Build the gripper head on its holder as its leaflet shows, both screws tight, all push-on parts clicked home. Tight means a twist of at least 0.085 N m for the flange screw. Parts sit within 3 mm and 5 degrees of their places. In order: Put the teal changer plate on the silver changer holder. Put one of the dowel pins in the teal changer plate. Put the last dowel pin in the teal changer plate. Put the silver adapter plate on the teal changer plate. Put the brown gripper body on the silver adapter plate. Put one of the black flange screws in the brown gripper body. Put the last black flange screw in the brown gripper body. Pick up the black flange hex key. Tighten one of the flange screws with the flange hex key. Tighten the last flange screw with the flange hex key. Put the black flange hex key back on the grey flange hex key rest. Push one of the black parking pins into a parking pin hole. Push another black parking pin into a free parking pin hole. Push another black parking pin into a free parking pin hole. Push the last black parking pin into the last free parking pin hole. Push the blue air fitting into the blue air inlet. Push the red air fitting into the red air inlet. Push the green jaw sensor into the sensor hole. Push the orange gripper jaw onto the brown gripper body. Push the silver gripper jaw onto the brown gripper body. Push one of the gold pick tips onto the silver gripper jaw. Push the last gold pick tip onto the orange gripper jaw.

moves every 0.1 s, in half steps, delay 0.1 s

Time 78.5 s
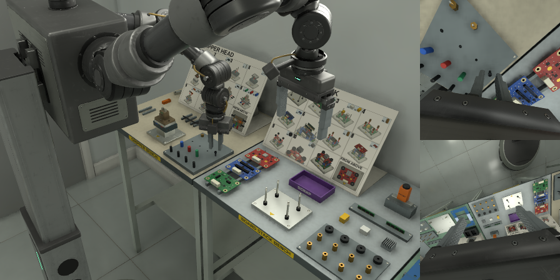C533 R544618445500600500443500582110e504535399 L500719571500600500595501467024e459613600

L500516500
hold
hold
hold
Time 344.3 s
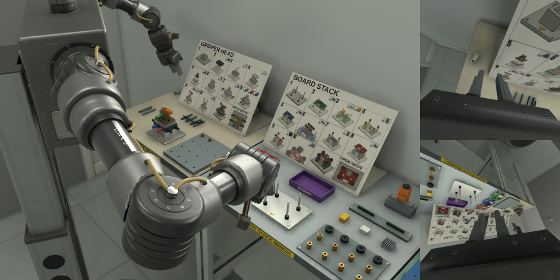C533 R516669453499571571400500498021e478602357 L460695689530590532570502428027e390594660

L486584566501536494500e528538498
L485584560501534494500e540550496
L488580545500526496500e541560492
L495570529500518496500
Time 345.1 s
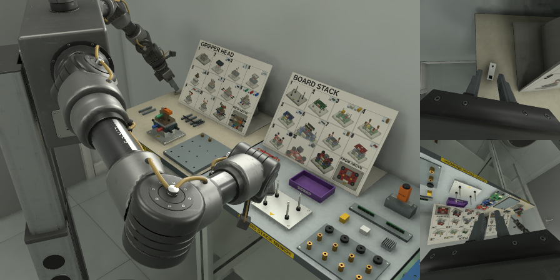C533 R516669453499571571400500498021e478602357 L455721706542588522546500411034e401611658

hold
hold
hold
L500500500
hold
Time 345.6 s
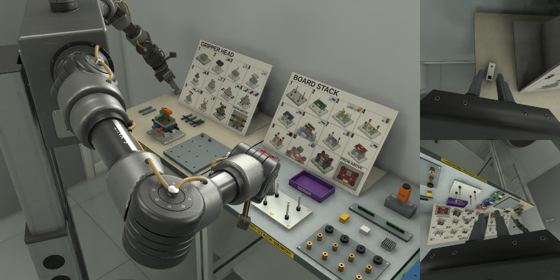C533 R516669453499571571400500498021e478602357 L455722706542588522546500411029e401612657

hold
L500502498
L500506498498500500500
L500508498
L500508500
L500510498
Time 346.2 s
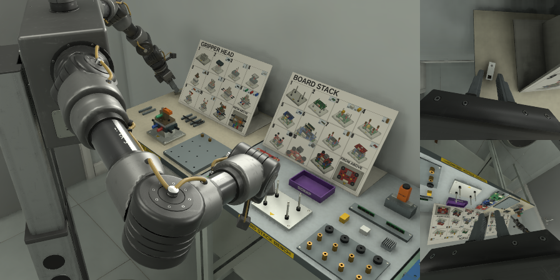C533 R516669453499571571400500498021e478602357 L455723706542588521546500411029e402613657

L500510498
L500510498
L500510500
L500510500
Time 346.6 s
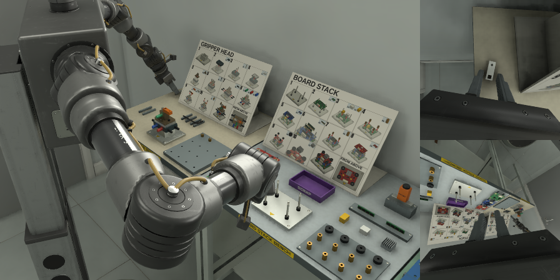C533 R516669453499571571400500498021e478602357 L455725705542588521546500411029e403614657

L500510500
hold
L500502500
hold
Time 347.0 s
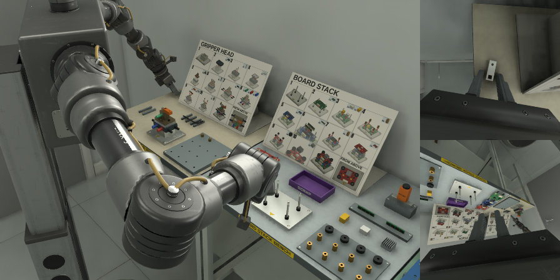C533 R516669453499571571400500498021e478602357 L455727706542588521546500411029e404616656

L500500500500500500471
hold
hold
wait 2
L500500500
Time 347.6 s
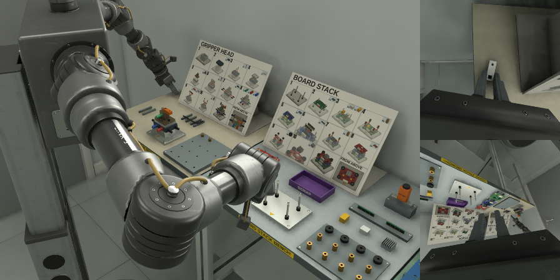C533 R516669453499571571400500498021e478602357 L455727706542588521546500411014e404616656

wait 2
L500494500
L500484500
L500462498
L499444494500496500500
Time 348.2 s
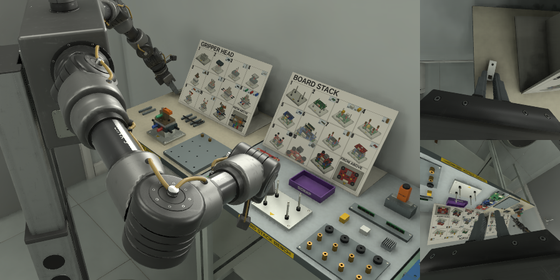C533 R516669453499571571400500498021e478602357 L456725706542588521546500411014e403615657

L498432482496484502500
L495426468492468505500
L494422456491460507500
L496424452489456507500
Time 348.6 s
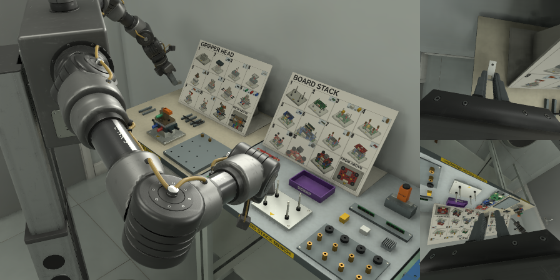C533 R516669453499571571400500498021e478602357 L455710701536590525559498419014e395604659

L495428448489454507500
L495434444489454509500
L494444438491454509500
L494456432495454507500
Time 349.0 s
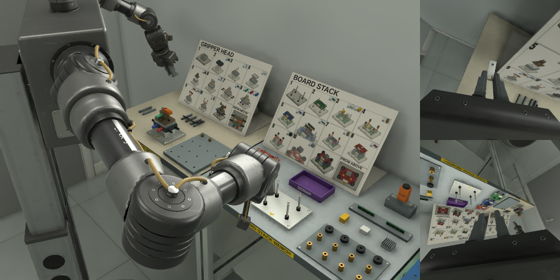C533 R516669453499571571400500498021e478602357 L454696690524593528581496442014e387596659

L493470424498452504500
L493480418500452504500
L494490410503452506500e561500505
L494500406503452506500e579502503
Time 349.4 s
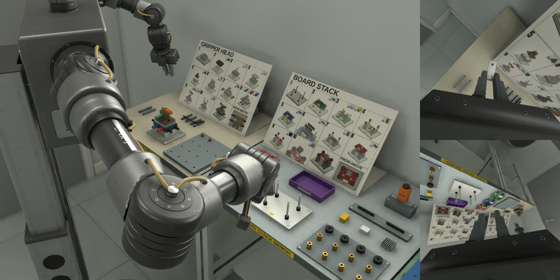C533 R516669453499571571400500498021e478602357 L452689674512594533596498472014e390595660

L495502404503450506500e594504500
L493502402503452506500e610498492
L493502402503452506500e625488483
L493500404502452504500e634474470
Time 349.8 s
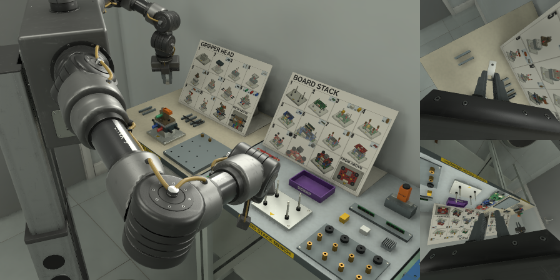C533 R516669453499571571400500498021e478602357 L451690654498593536600501505014e408595659

L491500402502450504500e639466460
Re500500500 L491500402505452506500e642464447
L491500402507452505500e644468431
L492500404510450505500e636484422
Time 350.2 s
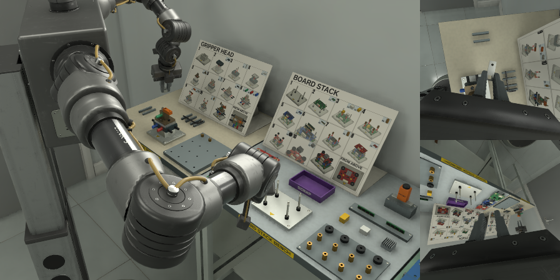C533 R516669453499571571400500498021e478602357 L450689634484592535593502538014e435589652

L493500418512456505500e610492428
L492504432510464503500e586502432
L494514454506476501500e556506453
L496524474502486502500e532518471
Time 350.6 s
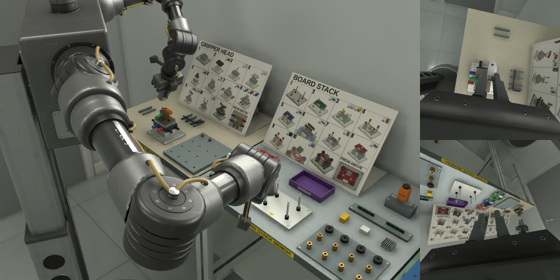C533 R516669453499571571400500498021e478602357 L449690619472589536578499562014e458587638

L497524488e515524489
L498518496
L500510500500500500500
hold
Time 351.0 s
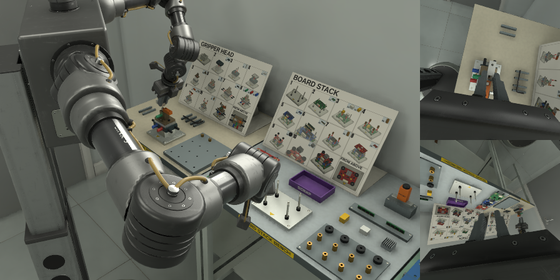C533 R516669453499571571400500498021e478602357 L448694617470588535576500565014e463590634

hold
hold
L500500500
hold
hold
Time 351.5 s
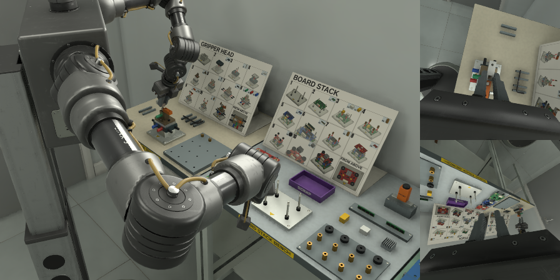C533 R516669453499571571400500498021e478602357 L449694617470588536576500565014e463591634

hold
L500502500
L498506502
L498510502
L498510502500502500500
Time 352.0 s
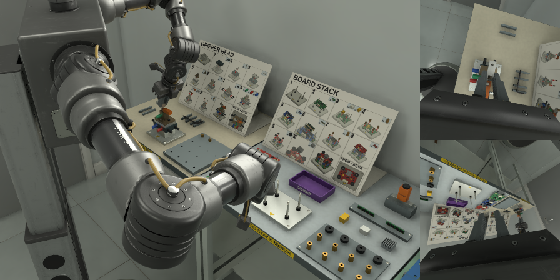C533 R516669453499571571400500498021e478602357 L449695617469588536576500565014e463591634

L500510500
L500510500
L500512500
L500512500
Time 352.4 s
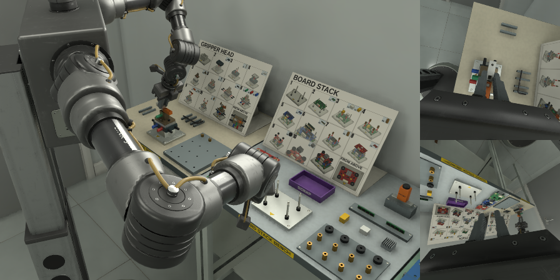C533 R516669453499571571400500498021e478602357 L448697617470588536576500565014e463593634

L500510500
L500510500
L500512500
L500516500
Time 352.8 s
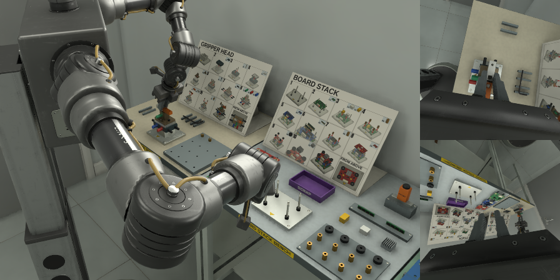C533 R516669453499571571400500498021e478602357 L448699617470588536576500565014e463595633

L500520500
L502502502
hold
hold
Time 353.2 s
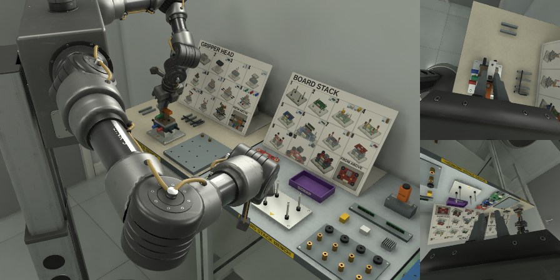C533 R516669452499571571400501498021e478602357 L448699617469588537576500565014e463595633

L500502500
hold
hold
L500502500498500500514
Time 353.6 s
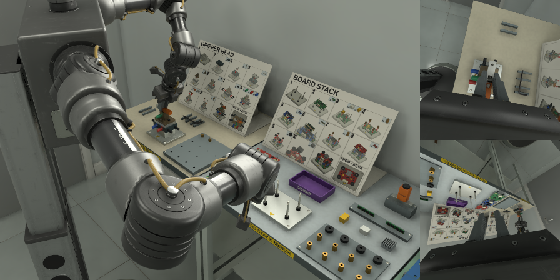C533 R516669453499571571400500498021e478602357 L448699617470588536576500565014e463595633

L500500500498500500512
hold
hold
hold
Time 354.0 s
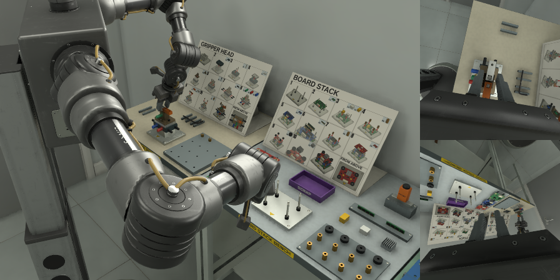C533 R516669453499571571400500498021e478602357 L448699617469588536576500565027e463595633

hold
L500500500
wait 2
L500484500
L502466500
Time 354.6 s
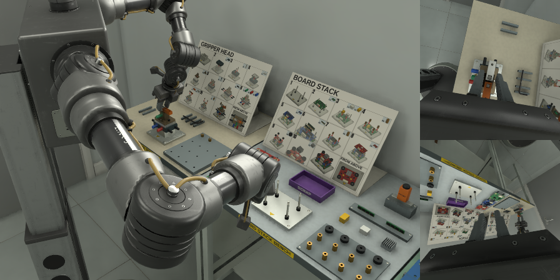C533 R516669453499571571400500498021e478602357 L448698617469588536576500565026e463595634

L518458494496504496500
L535462489490510495500
L563478480481518494500
L586494474475524492500
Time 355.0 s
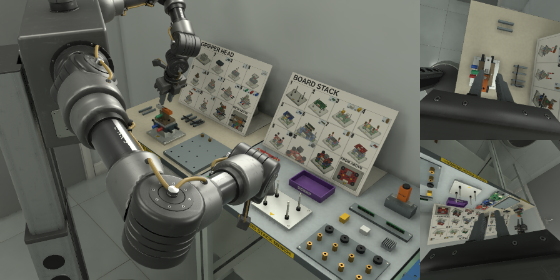C533 R516669453499571571400500498021e478602357 L453691615473591532579502561026e461588635

L600504471473526490500e498484500
L600508469473528488500e498496500
L592522470473530486500e489522511
Re500494500 L576540475475528486500e483544518
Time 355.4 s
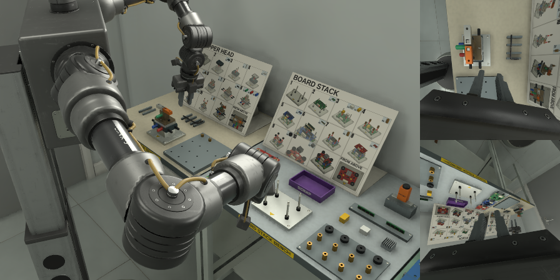C533 R516669453499571571400500498021e478602357 L474692609485597519590506544026e461585636

L563564480476528484500e478568518
L549582484476528484500e472580519
L533584489481522486500e477568512
L520574494489514489500e484552505
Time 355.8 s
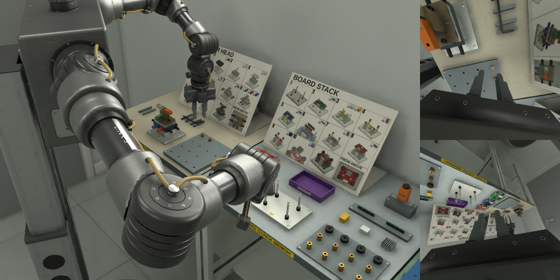C533 R516669453499571571400500498021e478602357 L486705605497600504597502524026e457597639

L508552495493506495500
L502532498498502498500
L500514498
L498508500
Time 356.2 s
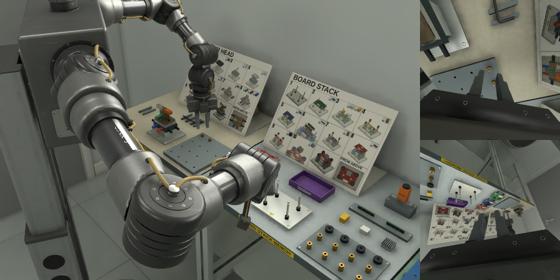C533 R516669453499571571400500498021e478602357 L488714604500600500598500520026e455605638

hold
hold
hold
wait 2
L498510500
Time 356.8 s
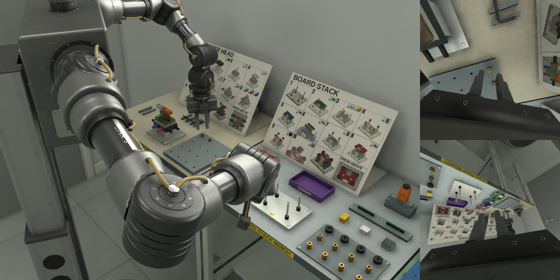C533 R516669453499571571400500498021e478602357 L488715604500600500598500520026e455606638

L498522500
L498534500
L498538500
L498532500
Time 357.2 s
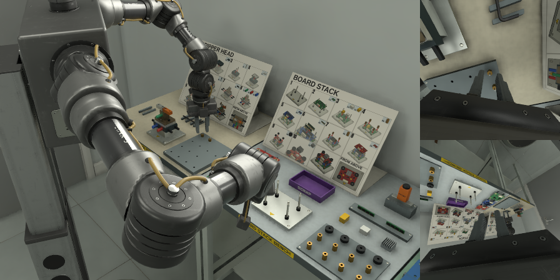C533 R516669453499571571400500498021e478602357 L487721605500600500598500520026e455609638

L500518498
L500506498
hold
hold
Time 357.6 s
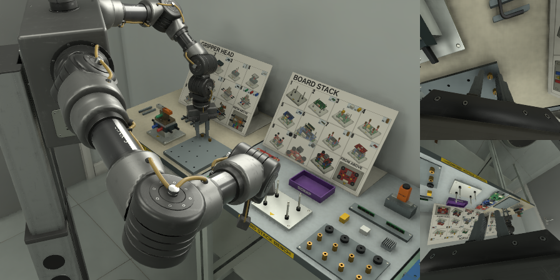C533 R516669453499571571400500498021e478602357 L487724604500600500598500520026e456612636

L500500502500500500474
hold
L500500500
hold
hold
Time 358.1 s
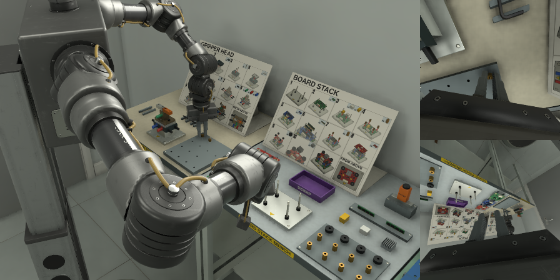C533 R516669453499571571400500498021e478602357 L487724604500600500598500520012e456612636

hold
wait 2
L500492500
L500484500
L500468500
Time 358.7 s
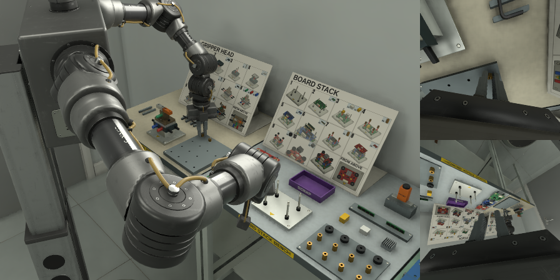C533 R516669453499571571400500498021e478602357 L487723604500600500598500520011e456612636

L498452500
L492434503500490500500e490454519
L485422507500478500500e480448526
L477416510500468500500e474442528
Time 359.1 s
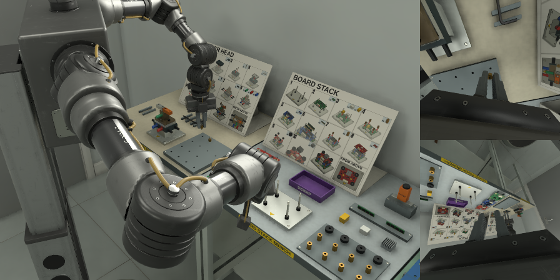C533 R516669453499571571400500498021e478602357 L487712605501600500597499524011e454606639

L471412513500460502500e467444531
L463418515500456502500e459454532
L455430518498456502500e451462532
L444446521500456500500e445468533
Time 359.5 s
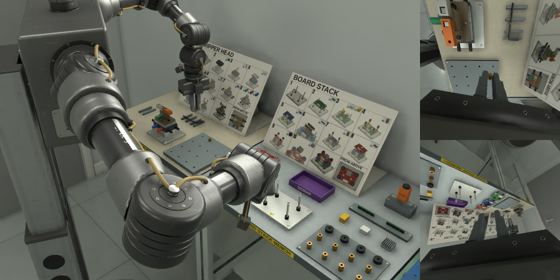C533 R516669453499571571400500498021e478602357 L480695607501600500586499551011e447595646

L434462526500456500500
L422478531500454502500
L417490534498456502500
L411498536500456502500
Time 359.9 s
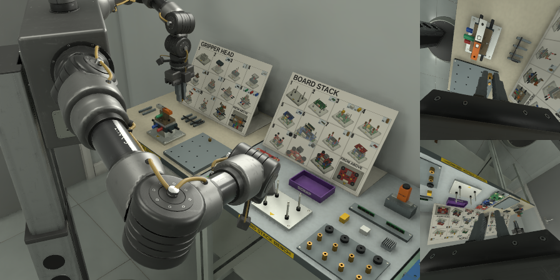C533 R516669453499571571400500498021e478602357 L466687613500600500566500576011e433590653

L411500536500456500500
L424502529500460500500
L440504523500466500500
L461514515500478502500
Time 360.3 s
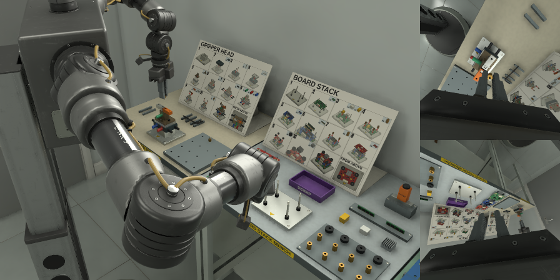C533 R516669453499571571400501498021e478602357 L449688619501600500541500591011e413591659

L477522510500488502500
L492524505
L498518502
L500510500e506498499
